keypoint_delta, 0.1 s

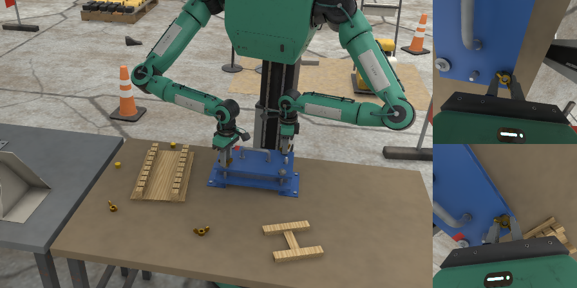R 46 911 1335, 0 100 -1, -55 -1 -83, 23. L 277 912 1429, 0 100 0, 15 0 99, 24. Base. Camera 1879, 1 53 85, 100 -1 0

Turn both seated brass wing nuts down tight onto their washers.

R501500500508499512490499487 L499500500504499514498499487 B500500500
